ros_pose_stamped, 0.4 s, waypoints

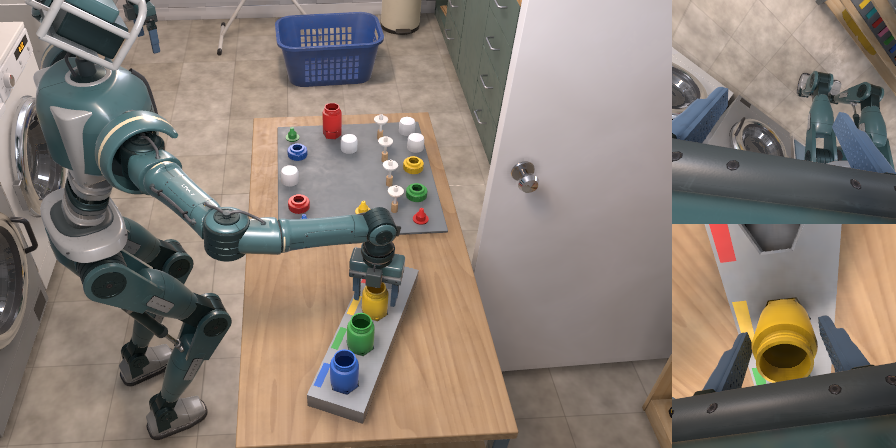R 370 -654 884, -1 -1 -100, 69 -73 0, 70. L 286 366 1077, 1 0 -100, 0 -100 0, 110. Base. Camera -242 -1437 2017, 40 62 -68, 84 -55 0
right_pose: {position: {x: 0.3698, y: -0.6544, z: 0.8840}, orientation: {x: 0.929, y: 0.370, z: -0.006, w: 0.004}}
right_gripper: {position: 0.0696}
left_pose: {position: {x: 0.2860, y: 0.3664, z: 1.0767}, orientation: {x: 1.000, y: 0.001, z: 0.003, w: 0.000}}
left_gripper: {position: 0.1100}
base: {forward: 0.0000, left: 0.0000, turn_left: 0.000}

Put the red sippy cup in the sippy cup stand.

right_pose: {position: {x: 0.3704, y: -0.6549, z: 0.9492}, orientation: {x: 0.929, y: 0.370, z: -0.006, w: 0.004}}
left_pose: {position: {x: 0.2861, y: 0.3664, z: 1.0767}, orientation: {x: 1.000, y: 0.001, z: 0.003, w: 0.000}}
base: {forward: -0.0001, left: 0.0000, turn_left: 0.000}
